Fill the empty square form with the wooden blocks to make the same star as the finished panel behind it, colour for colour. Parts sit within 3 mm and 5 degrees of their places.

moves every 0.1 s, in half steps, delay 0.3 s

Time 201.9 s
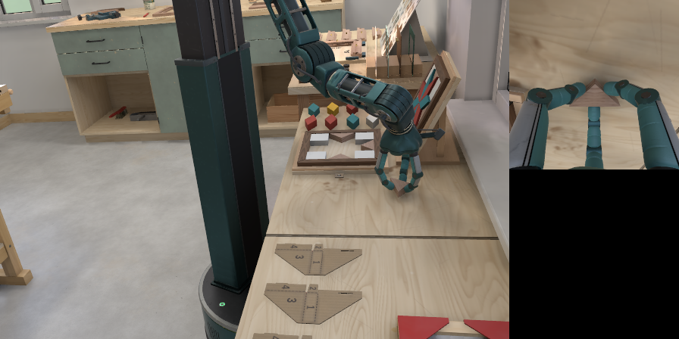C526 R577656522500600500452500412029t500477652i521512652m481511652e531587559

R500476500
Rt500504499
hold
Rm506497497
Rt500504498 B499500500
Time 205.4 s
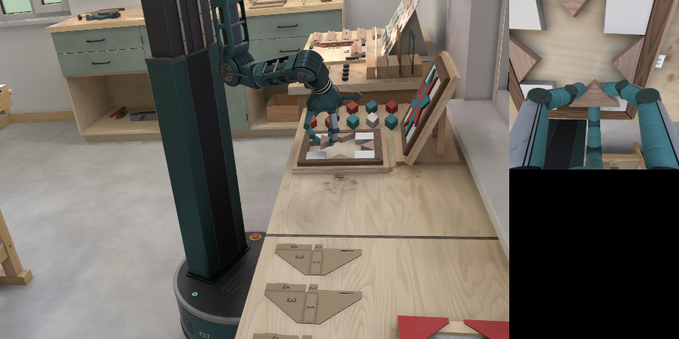C526 R539648585500600499436499423029t500478652i520512652m481511652e478599614

hold
hold
hold
hold
R502502497
R505504496
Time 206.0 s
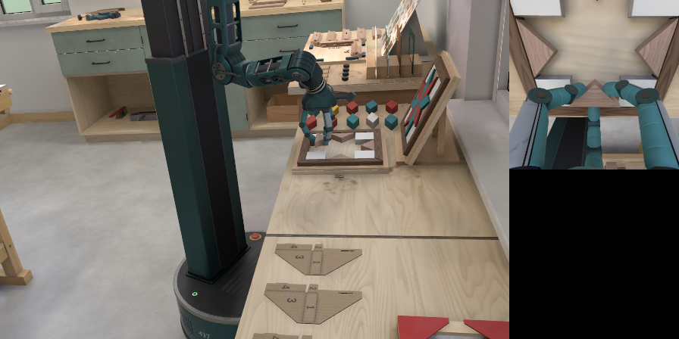C526 R537650590500600501435500424029t500478652i520512652m481511652e474598617

R504506498
R500506500
R499510502
R500516500
R500520500
R500520500
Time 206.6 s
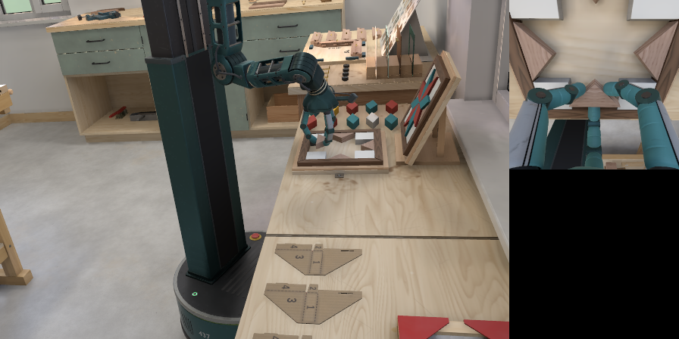C526 R538652589500600501435500424029t500478652i520512652m481511652e475599617

R500516500
R500510500
hold
R500502500
hold
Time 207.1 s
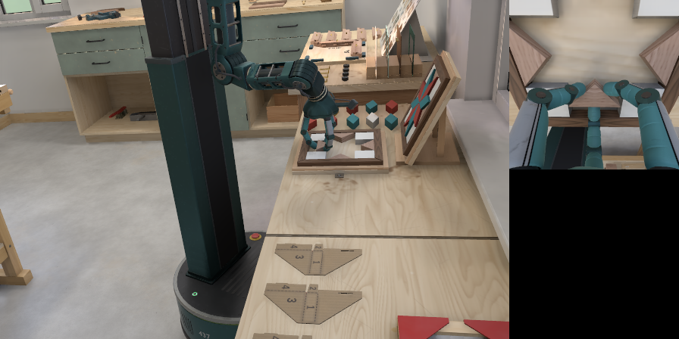C526 R538657589500600501435500424029t500478652i520512652m481511652e475599617

hold
Rt500503499i496498499m504497499
Rt500501500i499499500m501499500
Rt500499500i501500500m499500500
Rt500499500i501501500
Rt500498500i502501500m498501500
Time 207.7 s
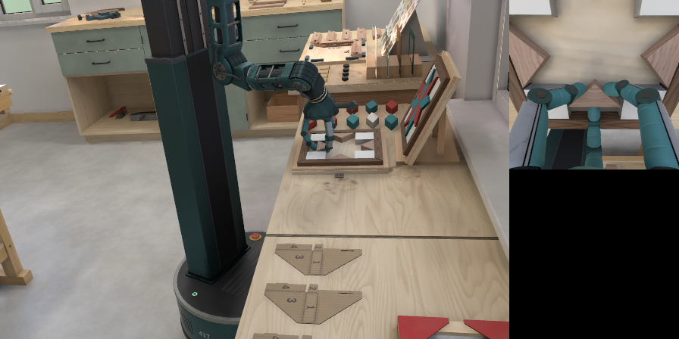C526 R538657589500600501435500424029t500477652i521512652m481511653e475599617

hold
Rm499501500
Ri499500500
R500500500501500503500m498501500
R500496500502500515500
R501492498505500529500
R501490498508500539500m498501500
R498490499509500541500t500499500
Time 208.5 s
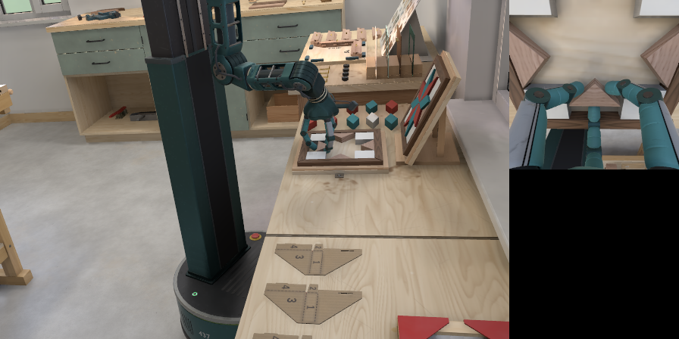C526 R537657589497600501435499424033t500475652i522513652m479512652e477599615

R487494501506500528500
R478498505i501500500
R475498505
R481498504
R487500501
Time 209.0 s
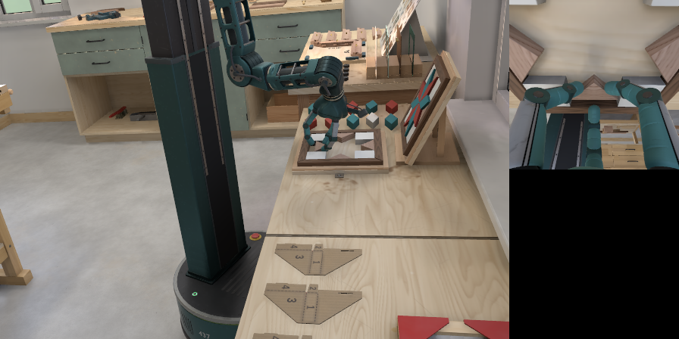C526 R535655589469595507438485423035t500474652i522513652m477513652e486599608

R493500500
R497496501
R499488502
R499482502
R500482500
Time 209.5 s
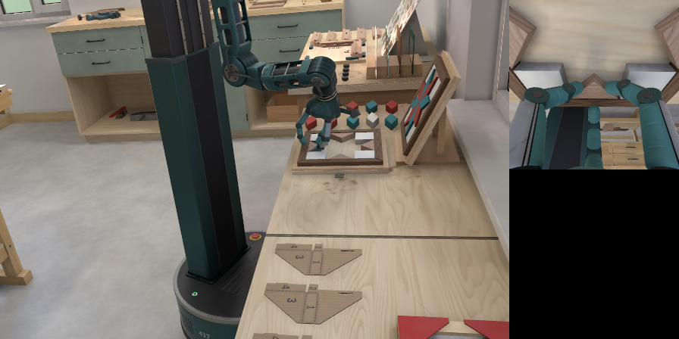C526 R531654590469595507437485423036t500474653i523513652m477513652e483599610

R500490500
hold
hold
R503492507498500499500t500494500i505503500m495503500
R507484519498502496500t500491500i508504500m492504500
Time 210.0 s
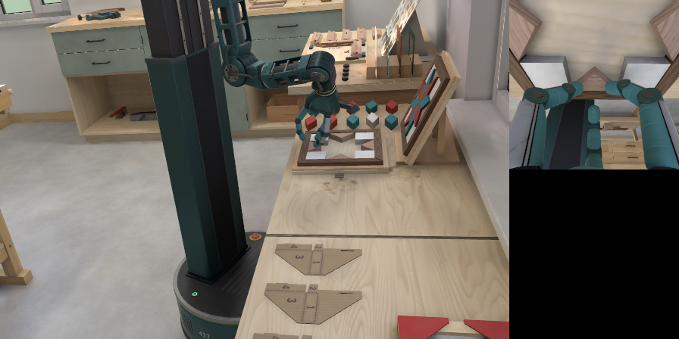C526 R531651590469595507437485423036t500474653i523513652m477513652e483599610

R516482541497502493500
R524486563498504489500
R533490583497506486500
R538492596496508483500
R540498601495508482500
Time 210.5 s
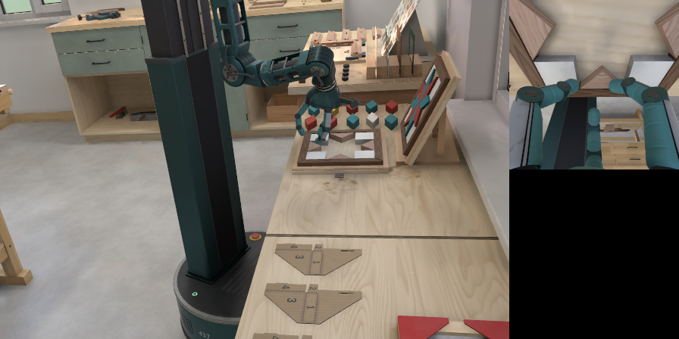C526 R534648597473596505436486424052t500465653i530517652m470517652e480599612

R538502603496508481500
R538506603497508482500
R539510599497506482500
R535516586498506485500
R527518569499506487500
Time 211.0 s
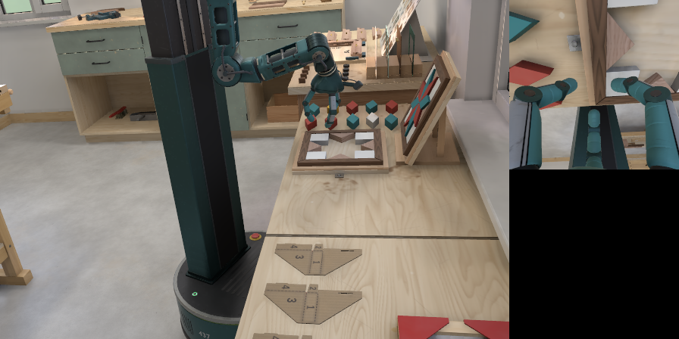C526 R544647623488599501429492430054t500465653i531518652m469518652e474599612

R520518546499504490500
R512518526502502494500
R504512512
hold
hold
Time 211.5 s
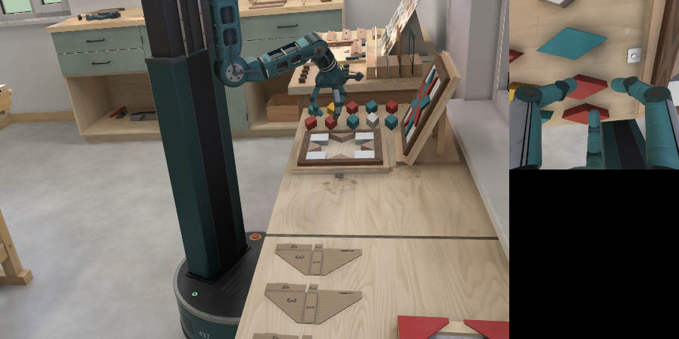C526 R552652642499600499426499433054t500465653i531518652m469518652e477599611

hold
R501512498
R499522497
R499524497
R501520498
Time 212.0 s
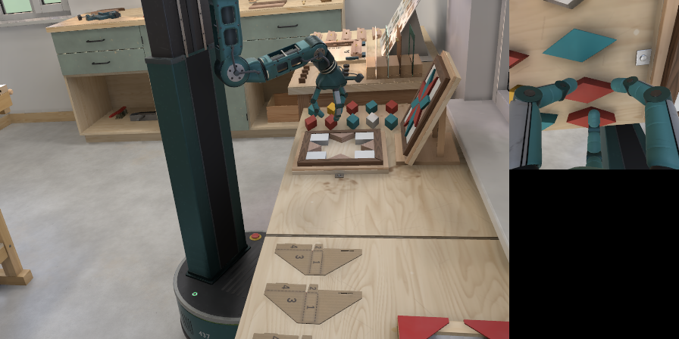C526 R553654643500600500426500433054t500465653i531518652m469518652e477599611

R500512500
hold
R500500500498500499500
hold
hold
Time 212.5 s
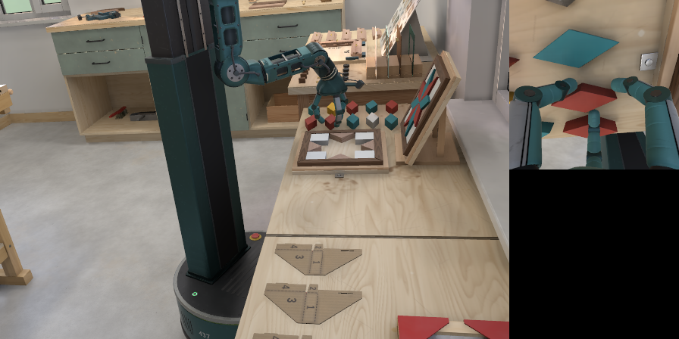C526 R553658642500600500426500433054t500465653i531518652m469518652e477599610

Rt500503500i498499500m502499500
Rt500505500i496498500m504498500
Rt500505500
Rt500505500i496498500m504498500
Rt500504500i496498500m504498500
Rt500501500i499499500m501499500
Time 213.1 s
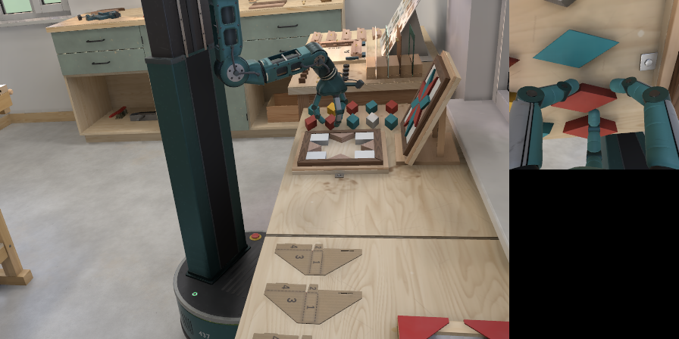C526 R553658642500600499426500433047t500469652i528516652m472516652e477599610

Rt500504498i496497498m506497498
Rt500506497i493496497m508495496
R500498500m508495497
R500488500t500507498m508495497
R500476500
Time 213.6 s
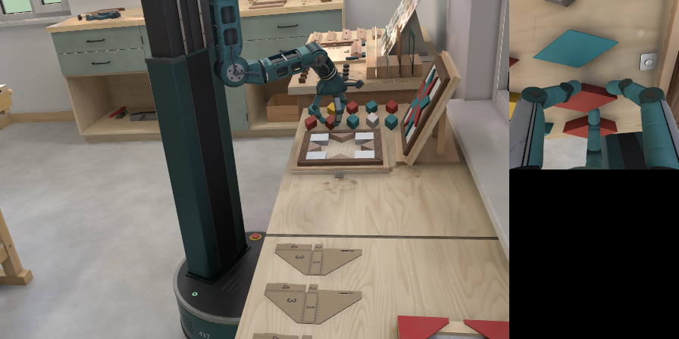C526 R553658642500600499426500433039t500471652i522513651m474515652e477599610

R500466500
R498464499
R498470492500502500500
R497478479502504501500
R495480456502508501500
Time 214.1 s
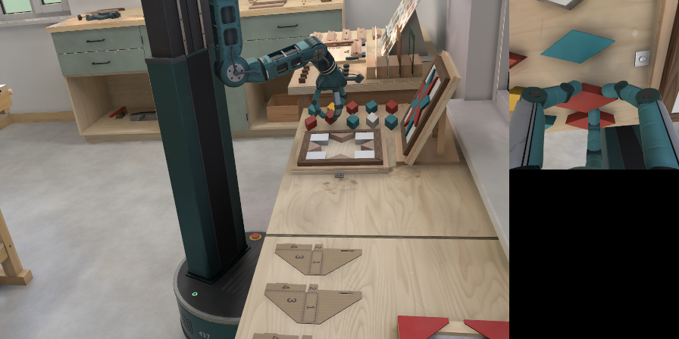C526 R553651642500600499426500433036t500472652i518511649m474515652e477599610

R491480432500510500500
R488482411500514500500
R486488396500516500500
R486492389500518500500
R487494387500518500500
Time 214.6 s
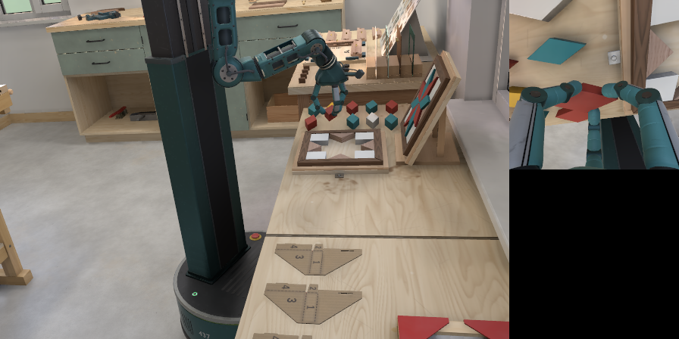C526 R551646628500600501420500440036t500472652i518511649m474515652e471598611

R487496387497518501500
R487498387497518501500
R487502387499518502500
R486506389499518502500
R489508403497516501500
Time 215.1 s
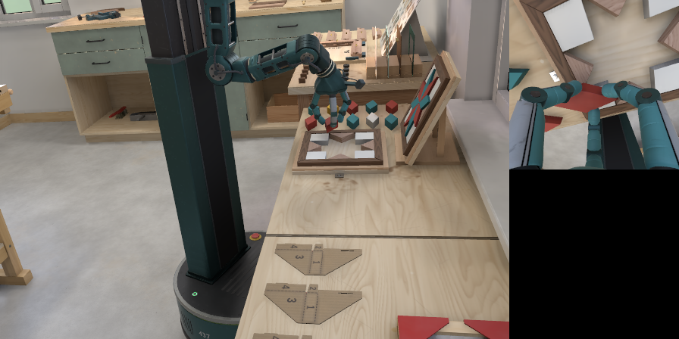C526 R546644597501600501411501454036t500472652i518511649m474515652e472598616

R490512423499512502500
R494514446499508502500
R497514467
R498510485498502499500
hold
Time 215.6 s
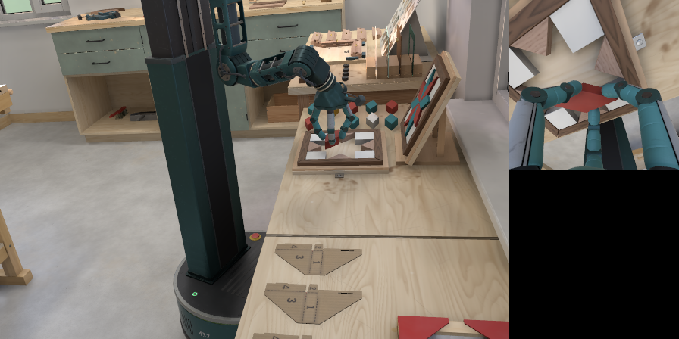C526 R543647574500600502406501466036t500472652i518511649m474515652e480599613

hold
hold
R503504499
R503510499
R500514500
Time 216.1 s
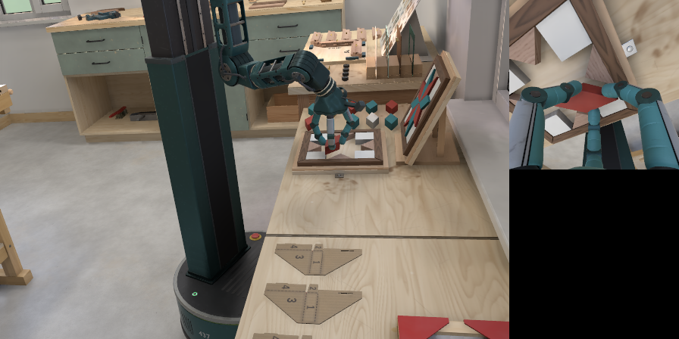C526 R543648572501600501406501467036t500472652i518511649m474515652e480599612

R500516500
R498516499500498500500
R498514499
R498510499
R500508500
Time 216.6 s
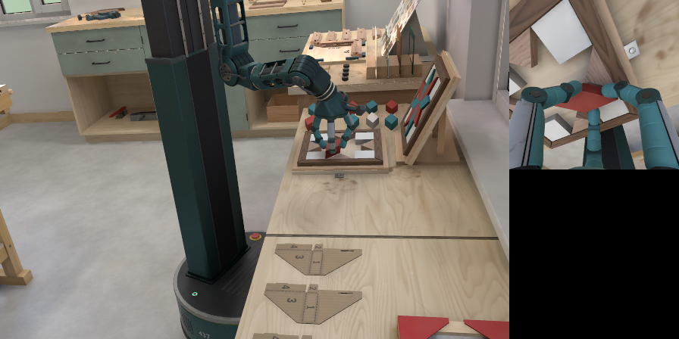C526 R543652572500600501406501466036t500472652i518511649m474515652e480599612

hold
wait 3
Rt500505498m506497498
Rt500502500m502499500
Rt500499500m499500500
Rt500499500i501501500
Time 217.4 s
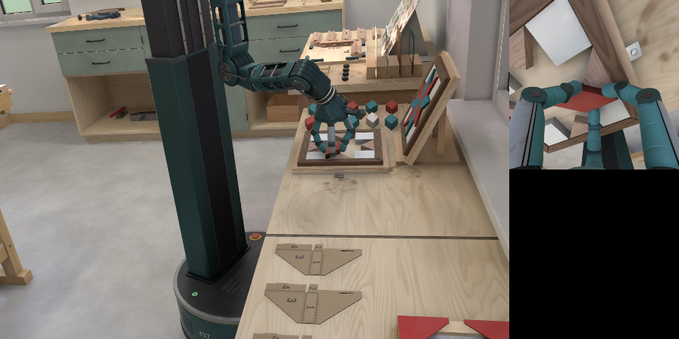C526 R543653571501600501406501466036t500472652i518511649m474515652e480599612

Rt500498499i502501500m499501499
Rt500498500i503502501m498501500
Rt500495500i507504501m496502500
Ri508505502
Ri508505502m499501500
hold
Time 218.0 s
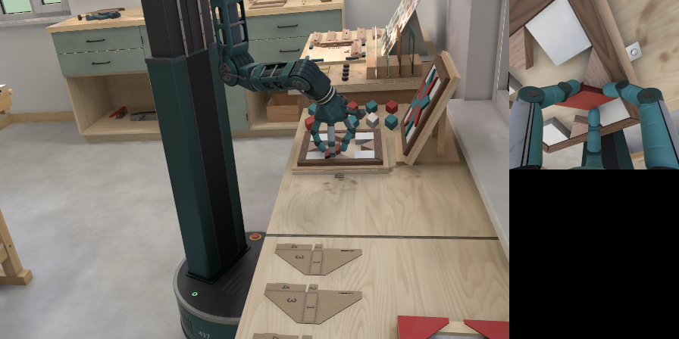C526 R543653571501600501406501466043t500468652i521512650m471517652e480599612

R500498500i503502501
R500490500i503502501
R500482500i503502501
R507482507500494500500
R518486516502486501500i501500500
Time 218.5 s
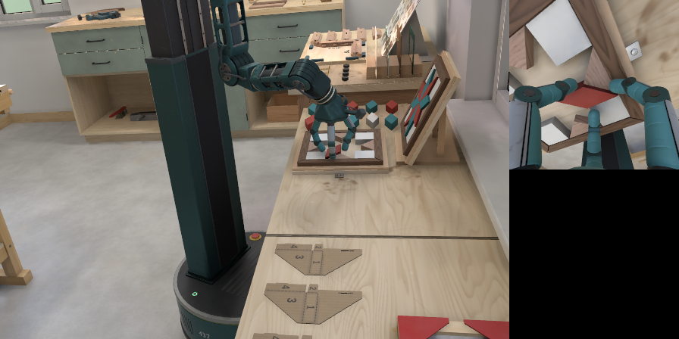C526 R543652571501600501406501466053t500465652i529517652m470518652e480599612

R536492533502474501500
R552496548501460503500
R567498562501446503500
R575502572502438501500
R575504579503434499500
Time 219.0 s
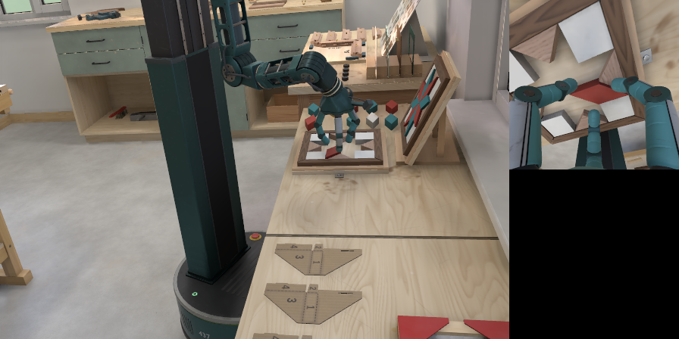C526 R550649578499600501414500448054t500465652i531518652m470518652e484599609

R571502581504432498500
R564500581505432496500
R559500583503432495500
R554500582503432492500
R553498584501432491500
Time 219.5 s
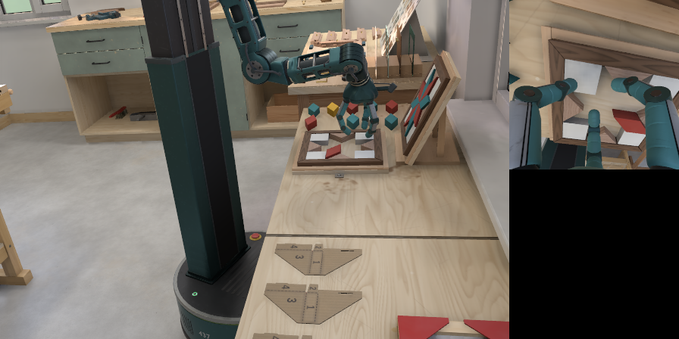C526 R570650599498600502461501408054t500465652i531518652m470518652e502596604

R558498584500434493500
R564500581499438494500
R565506565498450499500
R558510547498464503500
R543512530497478505500
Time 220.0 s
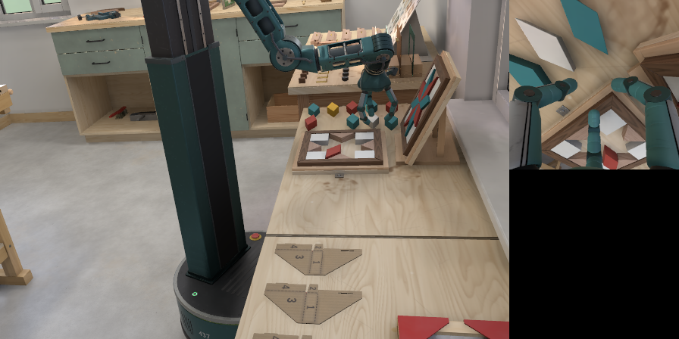C526 R586650622503600502523501403054t500465652i531518652m470518652e522588609

R527514517498488503500
R510510506501494503500
R502502501
hold
hold
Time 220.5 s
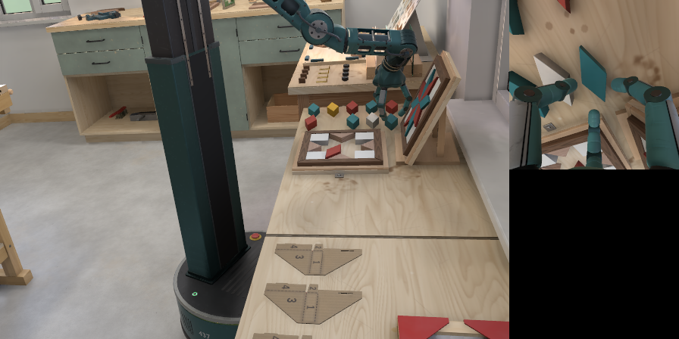C526 R596653630500600500543500409054t500465652i531518652m470518652e541574613

R498512499
R498522499
R499524497
R499520497
R499510497
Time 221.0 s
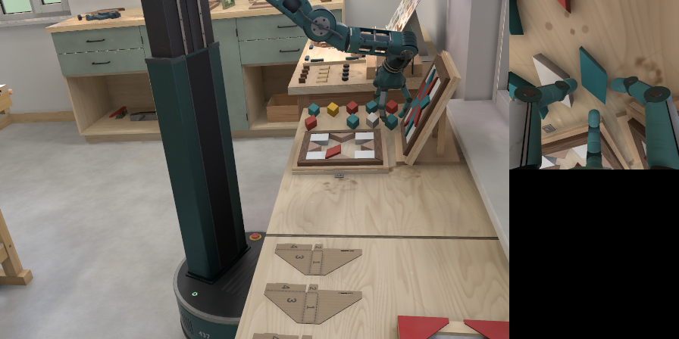C526 R596655630500600500542500409054t500465652i531518652m470518652e543573613

R498504499
R500500500
hold
Rt500502500i498499500m501499500
Rt500504500i496498500m503498500
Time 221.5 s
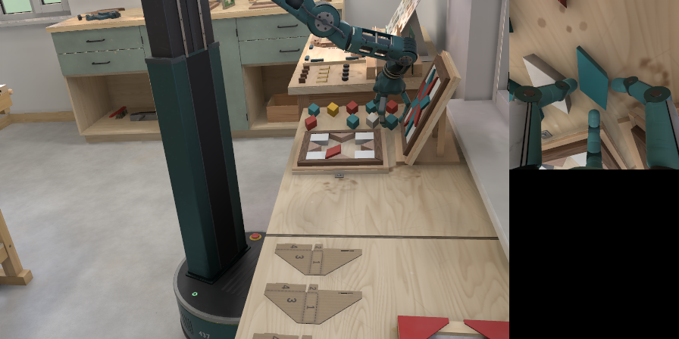C526 R596658629500600500542500409054t500465652i531518652m470518652e545570613

Rt500504500
Rt500504500i496498500m503498500
Rt500504500i496498500m503498500
Rt500504500i496498500m503498500
Rt500501500i499499499m500500501
Rt500504499i494497498m503498499
R500498500t500506497i491495496m507496497
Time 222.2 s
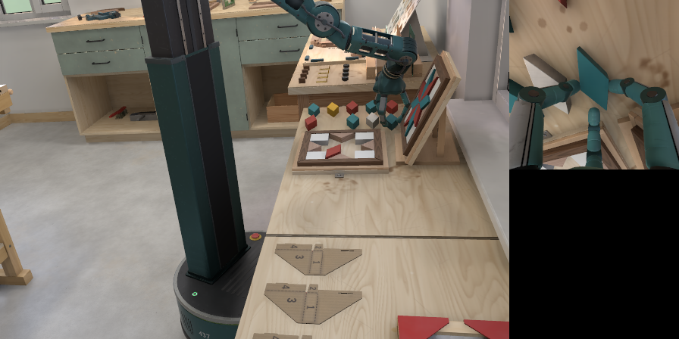C526 R596658629500600500542500409044t500470652i527515653m474515652e545571613

R500488500
R500476500t500507498i491495497m505497498
R497468501
R498464499498502499500
R492470495498504499500
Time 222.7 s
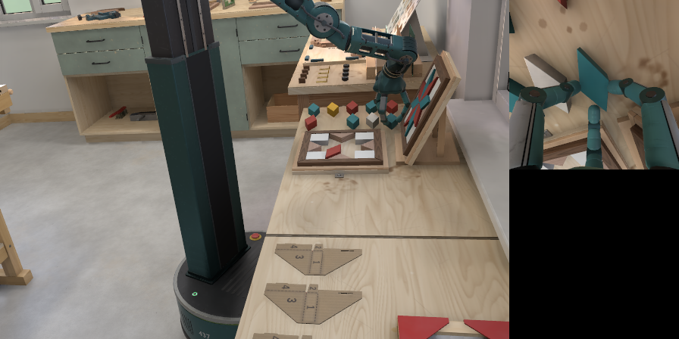C526 R596656629500600500542500409037t500471652i525514652m480511650e542573613

R480476487500510500500
R462480471502522501500
R442480458500532500500
R420484444500542500500
R406488432500548500500
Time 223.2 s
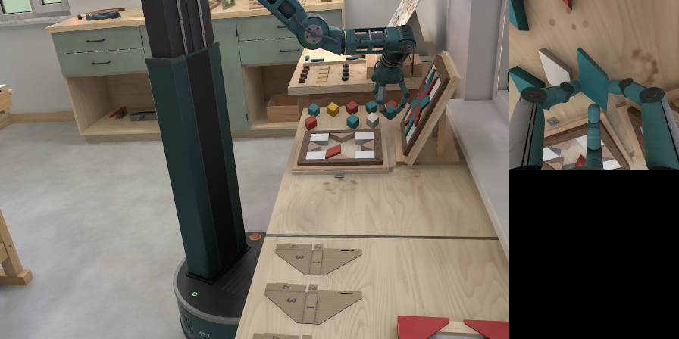C526 R593648627500600500537500407036t500471652i525515652m482511649e532582611

R401490429500552500500
R401492429500554500500
R401496429500554500500
R402500430500552500500
R403502429500552500500
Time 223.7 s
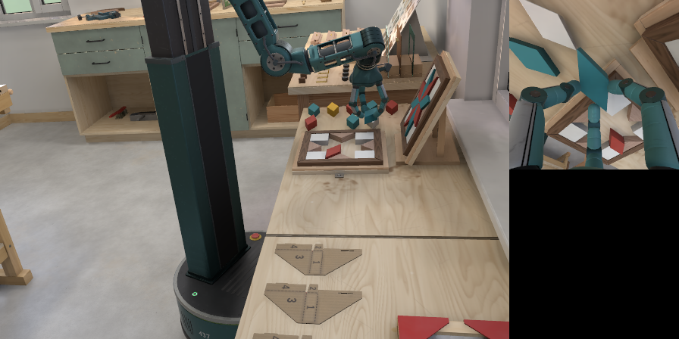C526 R570644611501600500495500400036t500471652i525515652m482511649e501596607

R405506430499552502500
R417510440499544502500
R433512452497536501500
R456514465497526501500
R472516477497516501500
